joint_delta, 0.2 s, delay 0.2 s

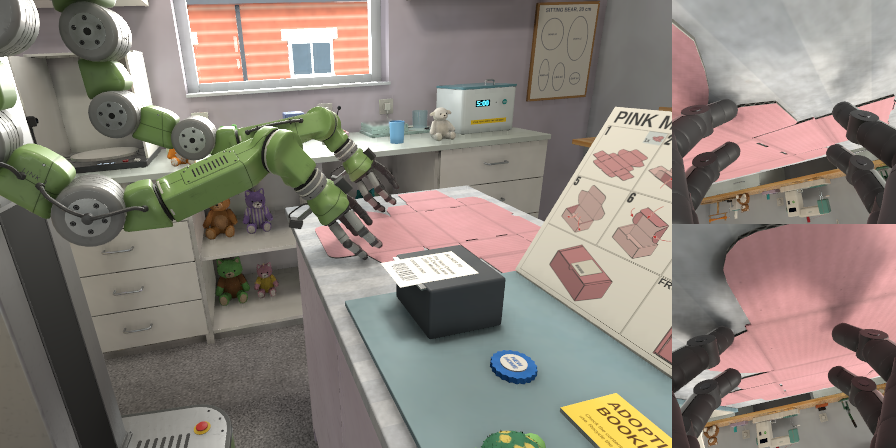R joints -14 -19 51 75 20 -79 -49, 597 -77 883, 63 12 -76, 1 98 17, 70, tips 18 -44 146, 18 43 146, -18 43 146, -18 -43 146. L joints 1 3 53 43 26 -69 -98, 714 177 883, 64 -10 -76, 35 92 17, 68, tips 18 43 147, 18 -42 147, -18 -43 147, -18 43 147. Torso joints 716. Base. Camera 441 -850 1208, 12 93 -35, 99 -14 -5

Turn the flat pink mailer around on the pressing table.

R497517494485498506501501t500500500i500500500m500500500r500500500 L481492506505486498523502t500500500i500498500m500500500r500500500 B500500500
